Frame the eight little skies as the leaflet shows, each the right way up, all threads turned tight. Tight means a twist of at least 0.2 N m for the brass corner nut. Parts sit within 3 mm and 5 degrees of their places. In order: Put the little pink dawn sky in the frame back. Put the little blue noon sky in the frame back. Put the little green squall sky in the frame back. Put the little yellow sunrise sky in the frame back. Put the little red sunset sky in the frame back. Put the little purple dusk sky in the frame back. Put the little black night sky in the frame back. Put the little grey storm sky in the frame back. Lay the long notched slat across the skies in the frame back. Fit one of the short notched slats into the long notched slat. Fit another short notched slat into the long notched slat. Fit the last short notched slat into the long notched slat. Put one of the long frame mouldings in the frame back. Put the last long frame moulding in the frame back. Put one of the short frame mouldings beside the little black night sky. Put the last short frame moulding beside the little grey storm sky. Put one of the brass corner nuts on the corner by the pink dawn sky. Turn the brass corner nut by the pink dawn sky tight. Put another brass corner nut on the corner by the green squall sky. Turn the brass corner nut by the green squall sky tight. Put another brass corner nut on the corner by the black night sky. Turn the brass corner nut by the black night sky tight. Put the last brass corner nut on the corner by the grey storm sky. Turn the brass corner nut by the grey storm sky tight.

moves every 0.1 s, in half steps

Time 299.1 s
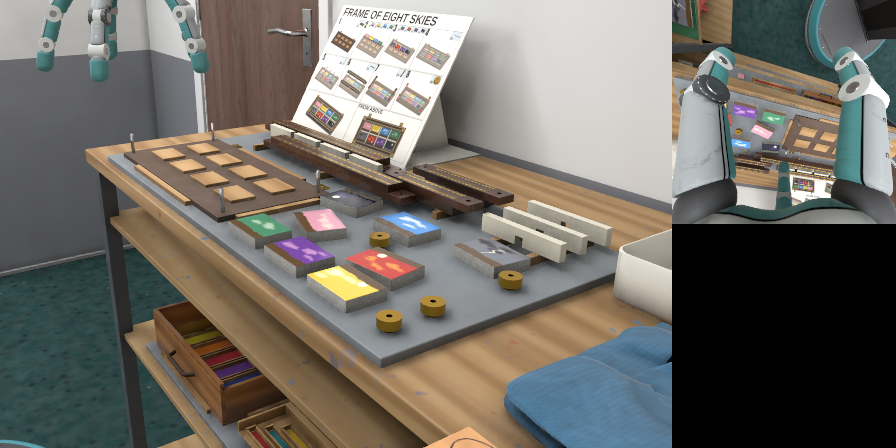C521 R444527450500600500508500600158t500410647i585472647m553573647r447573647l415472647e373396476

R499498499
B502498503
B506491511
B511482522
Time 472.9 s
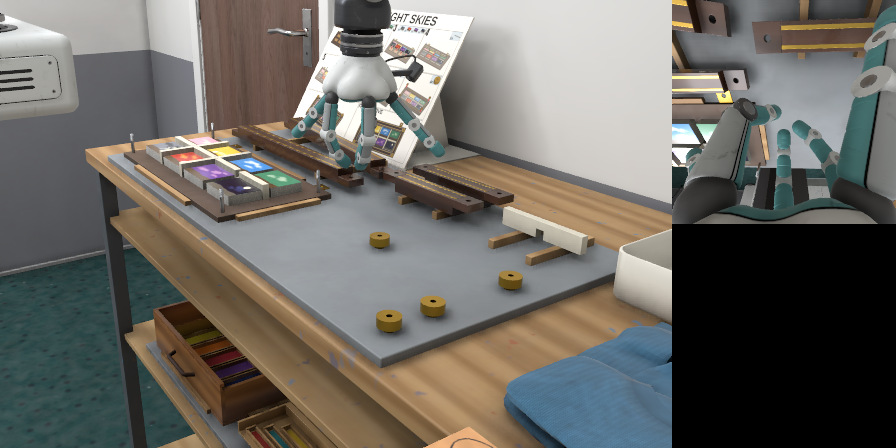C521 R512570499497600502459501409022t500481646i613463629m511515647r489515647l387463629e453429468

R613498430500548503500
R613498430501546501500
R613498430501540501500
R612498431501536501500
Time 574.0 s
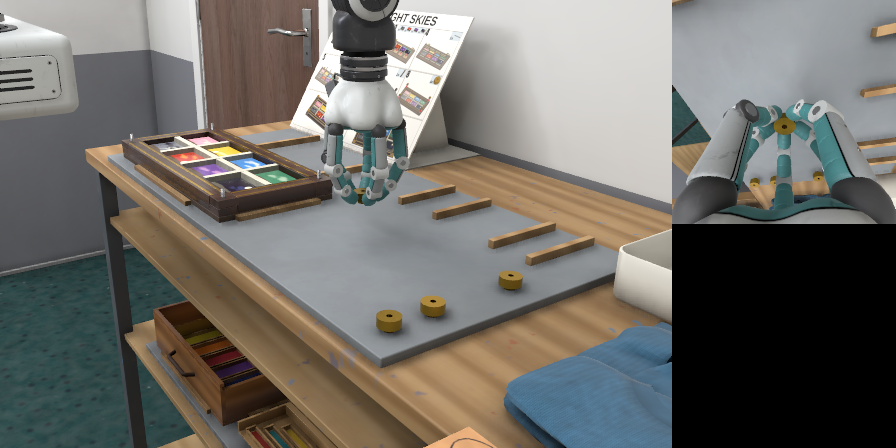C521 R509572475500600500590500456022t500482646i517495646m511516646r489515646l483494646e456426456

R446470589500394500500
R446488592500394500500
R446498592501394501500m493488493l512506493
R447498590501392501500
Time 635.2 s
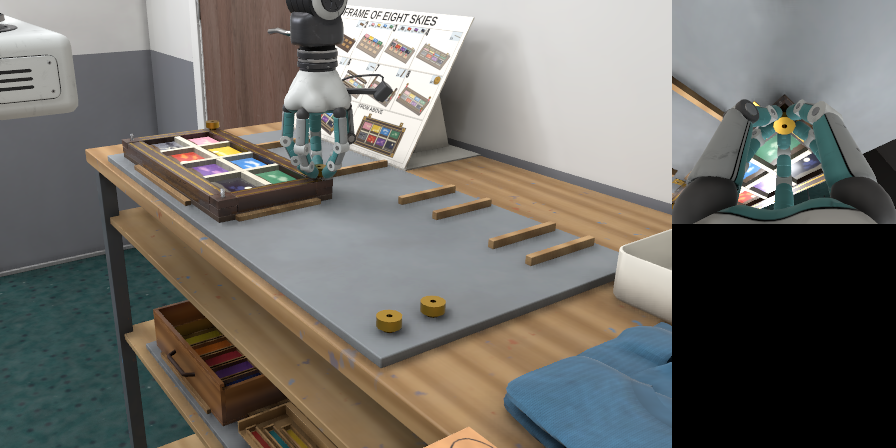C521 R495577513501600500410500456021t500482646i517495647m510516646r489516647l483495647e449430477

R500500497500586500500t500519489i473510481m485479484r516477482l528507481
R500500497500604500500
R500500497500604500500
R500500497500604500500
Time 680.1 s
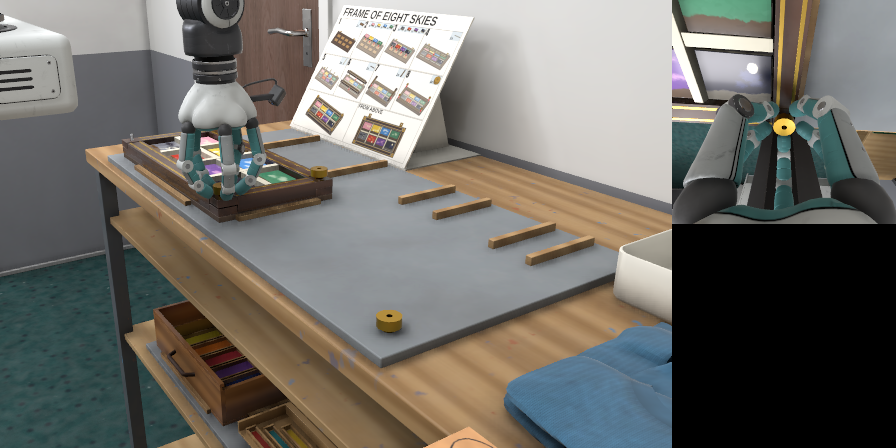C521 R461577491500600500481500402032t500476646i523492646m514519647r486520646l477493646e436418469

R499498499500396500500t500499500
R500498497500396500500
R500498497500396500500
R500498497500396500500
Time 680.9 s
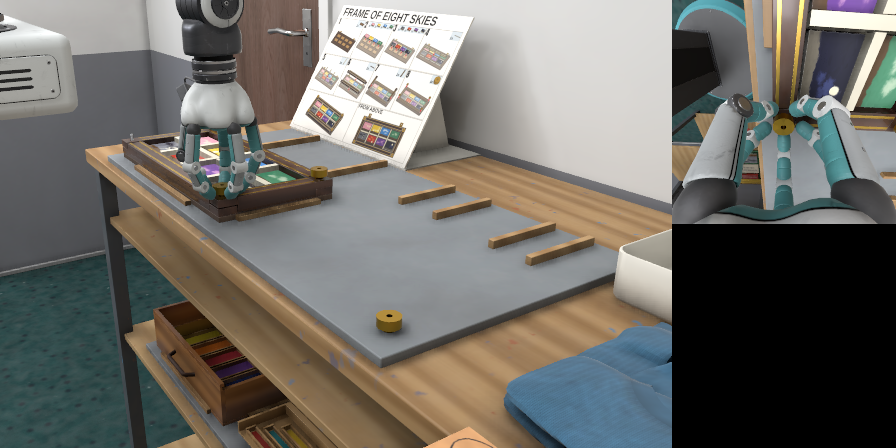C521 R460577491500600500598500480032t500475646i523492646m514519647r486519646l477493646e436418469

R500498497500396500500
R500498497500396500500
R498498496500396500500
R498498496500396500500
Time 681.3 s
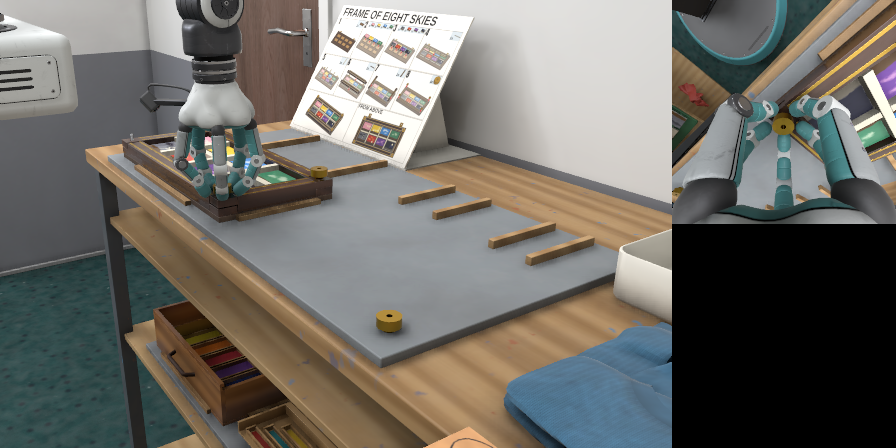C521 R460577490500600500584500554032t500475646i523492646m514519647r486519646l477493646e436418469

R500498497500396500500
R500498497500394500500
R500498497500394500500
R500498497500396500500
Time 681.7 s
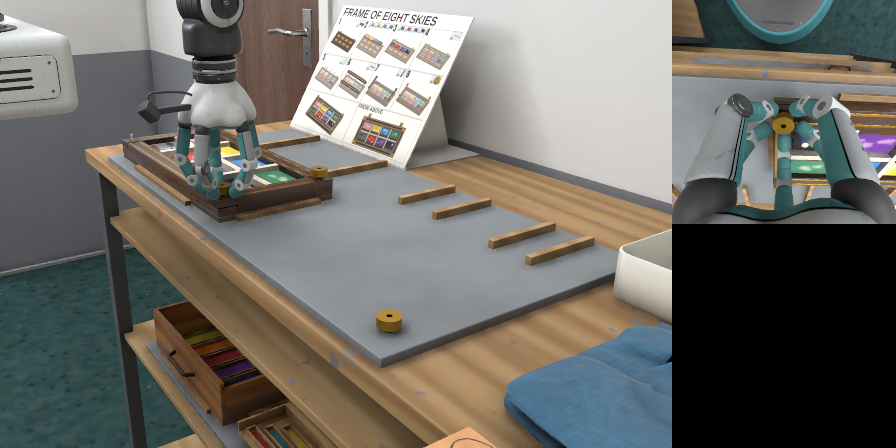C521 R460577490500600500521500598032t500475646i523492646m514519647r486519646l477493646e436418469

R500498497500396500500
R500500497500396500500
R500500497500396500500
R500498497500396500500
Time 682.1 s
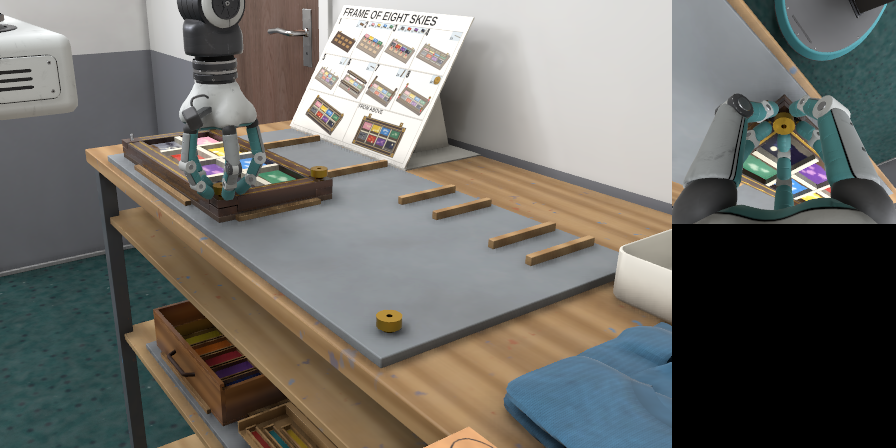C521 R460577490500600500447500585032t500475646i523492646m514519647r486519646l477493646e436418469

R499498499500396500500
R499498499501396499500
R500498497501396499500
R500498497500396500500
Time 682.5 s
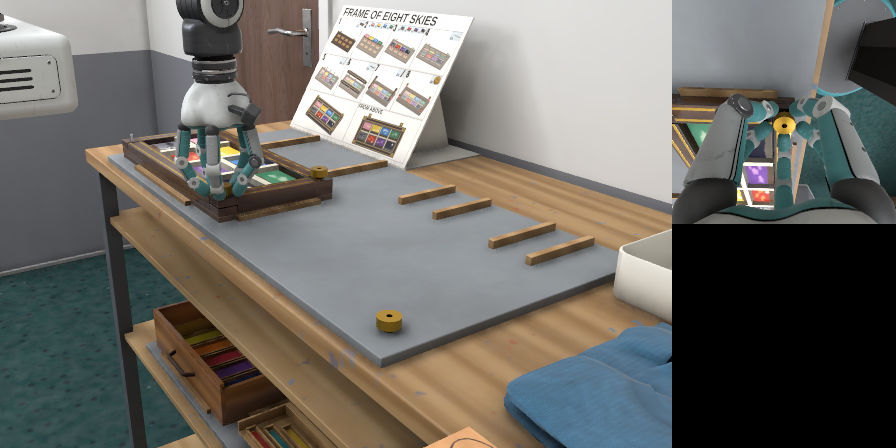C521 R461577490500600500403500523032t500475646i523492646m514519647r486519646l477493646e436418469

R500498497500396500500t500503500i497501500m497497500r502498500l503501500
R500498497500396500500t500504500i496501500m497496500r502497500l504501500
R500498497500408500500t500504500i496501500m496496500r502496500l504501500
R499498499500448500500t500504500i496502500m497495500r502496500l505501500
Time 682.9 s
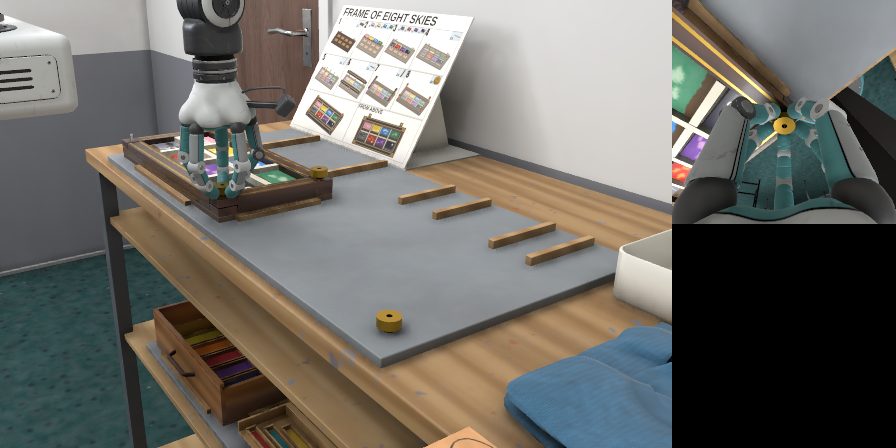C521 R461577490500600500411500455025t500479646i520493647m512516647r487517646l480494647e436418469

R500498497500484500500t500504500i496502500m499499499r503496500l505501500
R500498497t500499500i499500500m500499499r501500500l505502500
Rt500501499i498501499m498496498r502498499l502501499
R500500497500512500500t500509495i488504493m491487493r508490493l511504493
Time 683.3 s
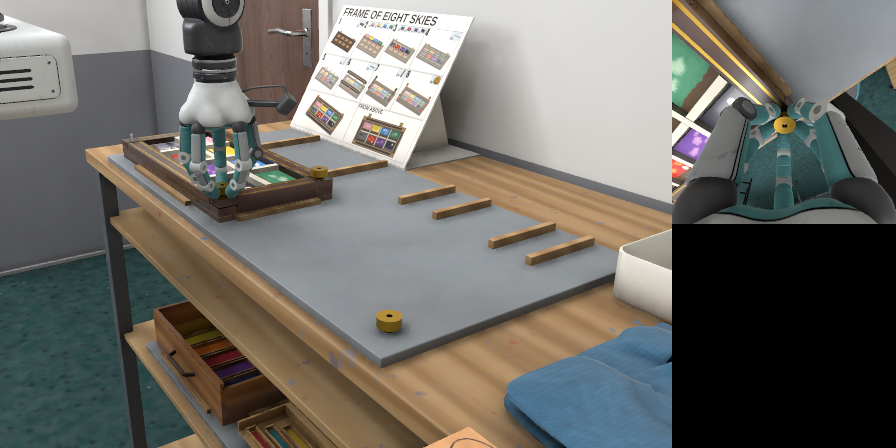C521 R460577491500600500411500454024t500480646i519494647m511516647r488516647l483494647e436418469

R500500497500552500500t500516492i478507487m486480487r514482487l520507487
R500498497501588499500t500517491i477508485m485479484r514481485l522507485
R500498497501602499500i477509485m484479484r514480485l523506485
R500498497500604500500t500517490i476510483m483477482r515479483l525506483
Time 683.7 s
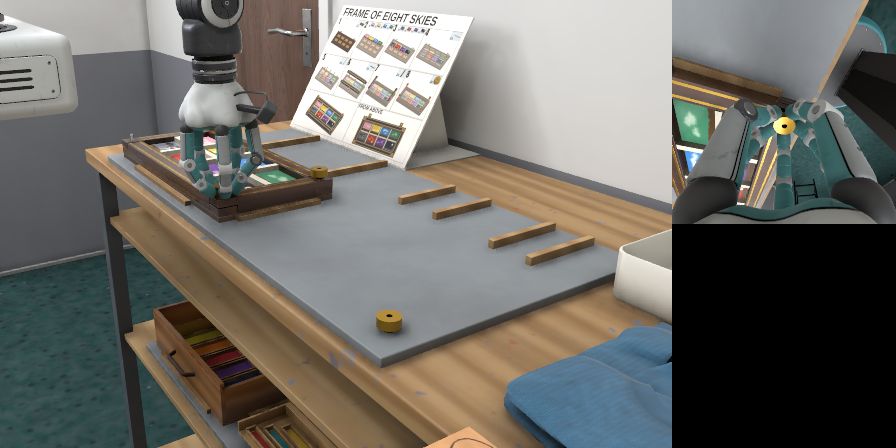C521 R461577490500600500401500515020t500482646i517493646m511514647r489514646l484496646e436418469

R500498497500604500500
R500498497500604500500m483478482
R499498499500604500500i476511484
R499498499501606499500
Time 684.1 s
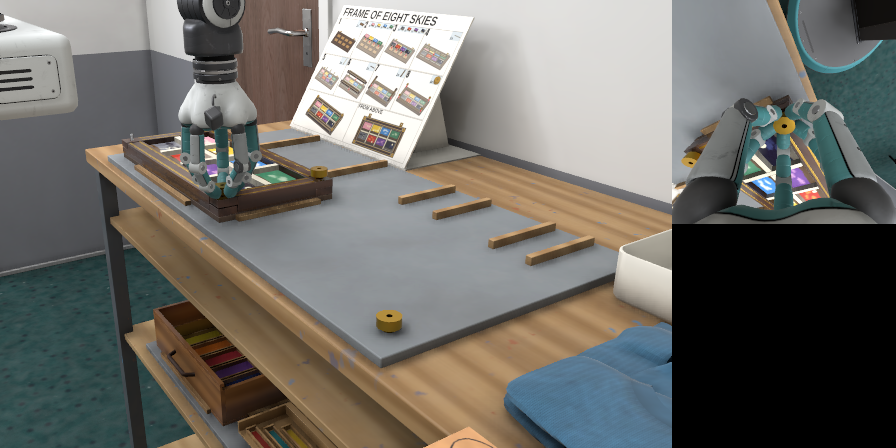C521 R461577490500600500440500580020t500482646i517493646m511514646r489514646l484495646e436418469

R500498497501606499500
R499498499501604501500m482478482l525505484
R499498499501604501500
R499498499500604500500i477512483r516480484
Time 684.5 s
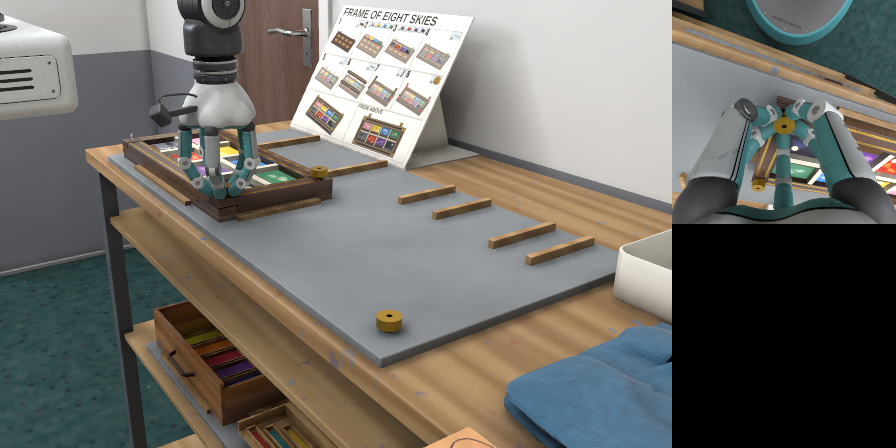C521 R461577490500600500514500599020t500482646i517493646m510514646r489514646l484495646e436418469

R499498499500604500500
R499498499500604500500
R499498499500606500500
R499498499500606500500
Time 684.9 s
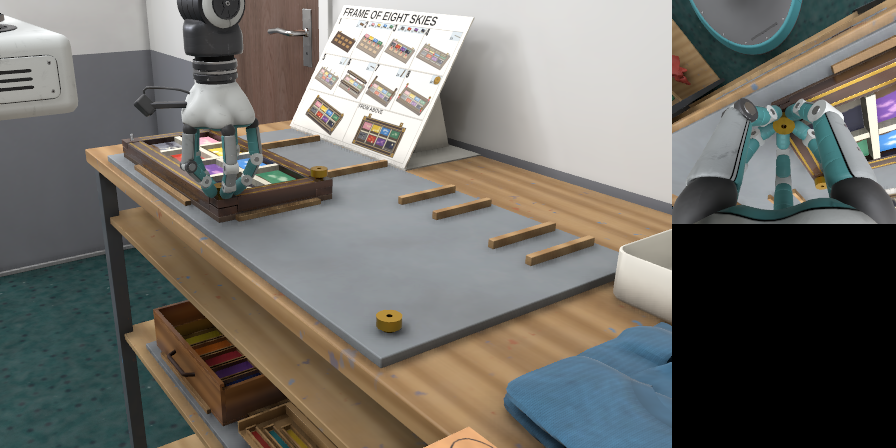C521 R461577490500600500580500561020t500482646i517494646m510514646r488514646l483495646e436418469

R499498499500604500500
R499498499501604499500
R499498499501604499500
R499498499500604500500
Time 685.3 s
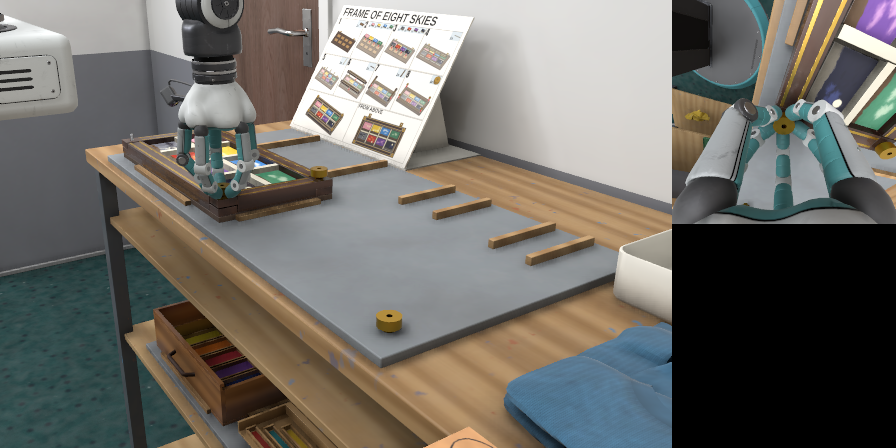C521 R460577490500600500599500488020t500482646i517494646m509515646r488514646l483495646e436418469

R499498499500604500500
R499498499500606500500i477512484l526505483
R499498499500606500500
R499498499501604499500
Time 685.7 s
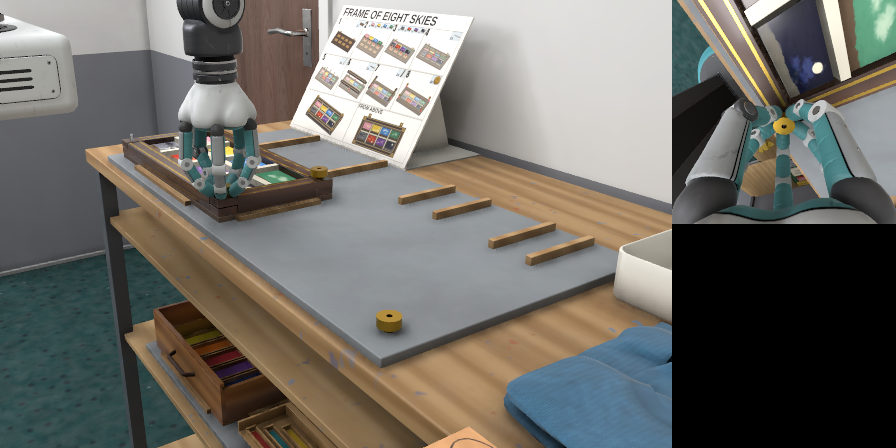C521 R460577490500600500561500421020t500482646i517494646m509515647r488514646l484495646e436418469

R499498499501604499500
R500498497501604501500
R500498497501604501500i478510485m484478482r517481485l524504485
R499498499500604500500t500508496i489506494m492489493r508491494l512502494
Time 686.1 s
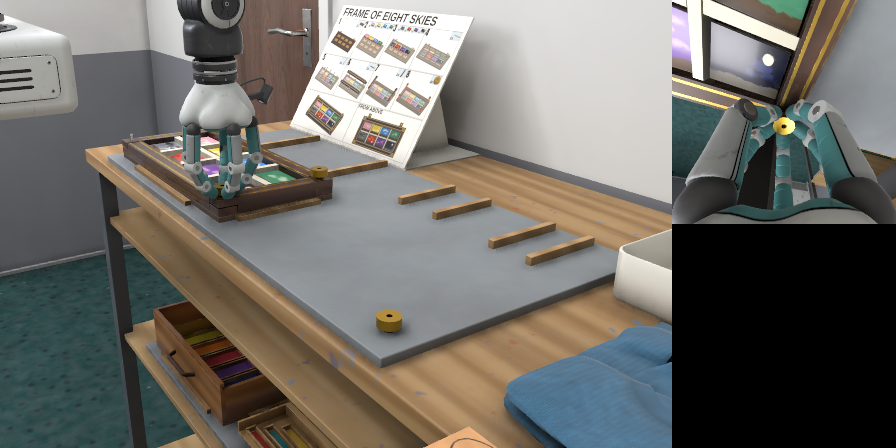C521 R460577490500600500489500401020t500482646i517494646m510515647r488514646l484495646e436418469

R499498499500604500500t500500499i500501500m500500501r500499500l500501500
R499498499500588500500t500499500i501500500m500501500r499500500l499500500
R500498497500550500500r499500500
Rt500499500i500501499m499501499r499500499l500499499
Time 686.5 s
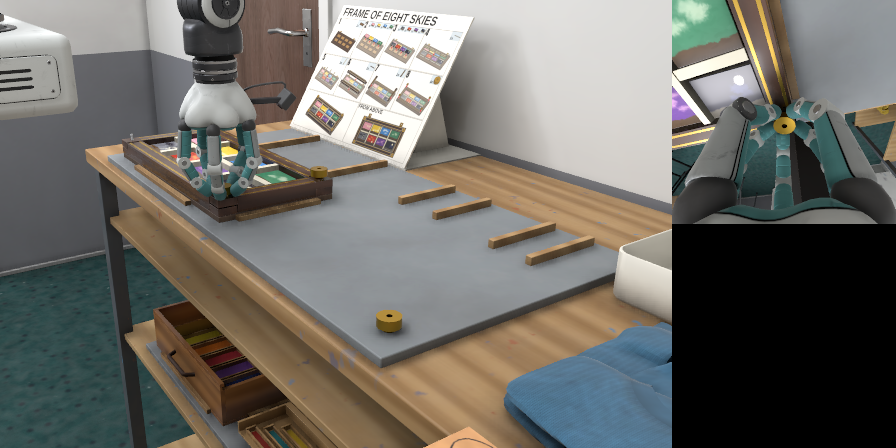C521 R461577490500600500441500419024t500480646i519493647m511516647r487516647l481495647e436418469

Ri501501499m500501499r499501499l499499499
Rt500496500i503500499m501503499r498503499l497498499
Rt500497500i504500499l497498500
R499498499500486500500t500499500i503500500r499502500
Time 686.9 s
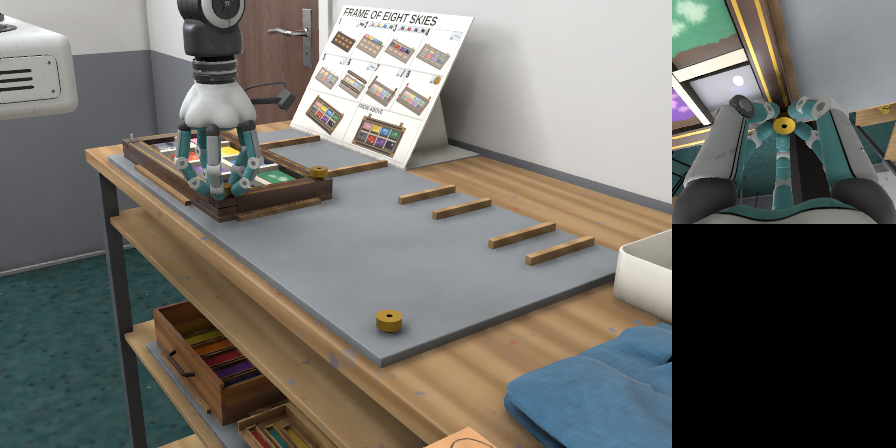C521 R460577490500600500442500418030t500477646i521493645m512519646r485518646l479493646e436418469

R499498499500448500500t500499500m502502500l498499501
R500498497501414499500i501500501r500501501
R500498497501398499500
R500498497500396500500m501500500
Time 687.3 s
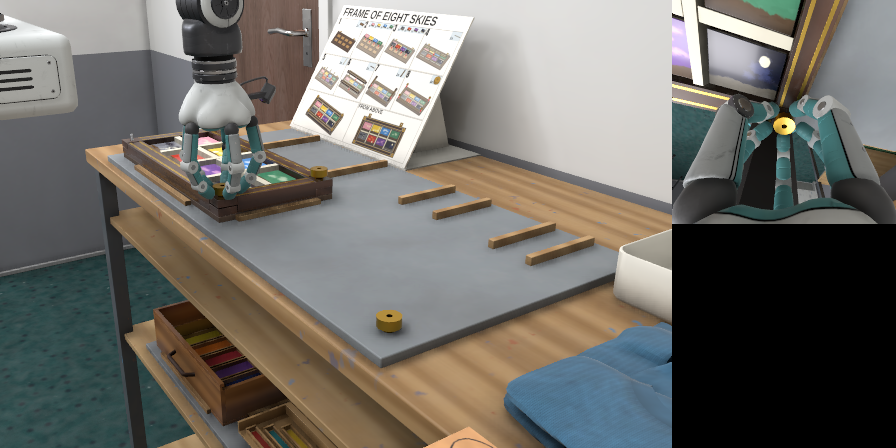C521 R461577491500600500502500400032t500477646i523493646m514520646r485519647l478493646e436418469

R500500497500396500500t500499500r500501500l499500500
R500500497500396500500t500499501
R500498497500396500500
R500498497500396500500
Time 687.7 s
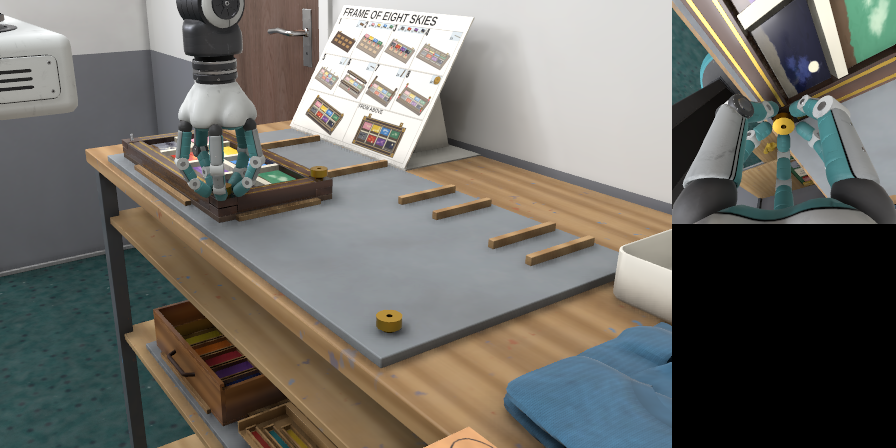C521 R461577491500600500572500430033t500476647i523493646m514520646r485520646l477493646e436418469

R500498497500396500500
R498498496500396500500
R499498499500396500500
R499498499500396500500
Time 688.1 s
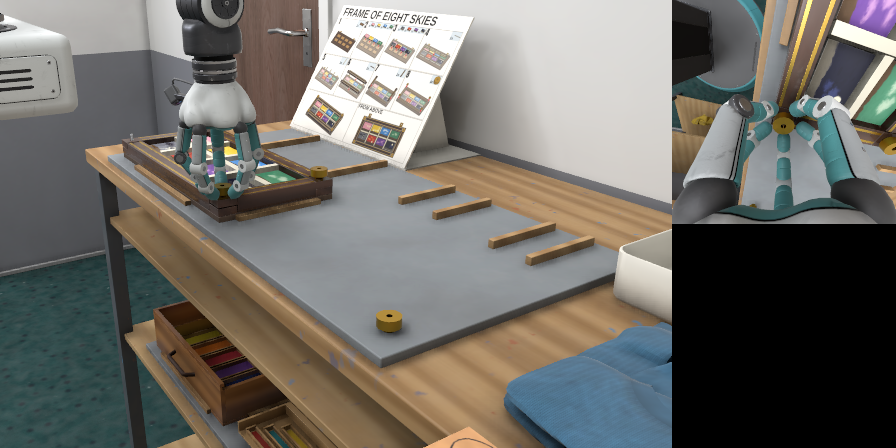C521 R461577491500600500600500500033t500476647i523493646m514520646r485520646l477493646e436418469

R500500497500394500500
R500500497500394500500
R500498497500396500500
R500498497500396500500
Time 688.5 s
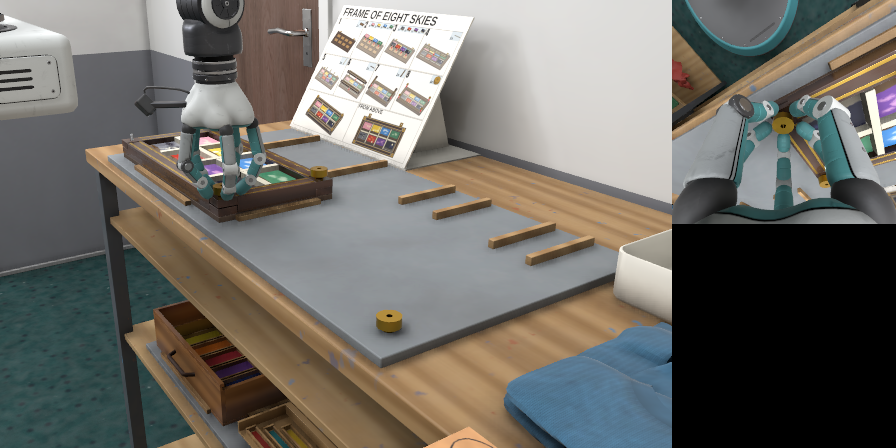C521 R461577491500600500570500571033t500476647i523493646m514520646r485520646l477493646e436418469

R498498496500396500500
R500498497500396500500
R500498497500396500500
R500498497500396500500
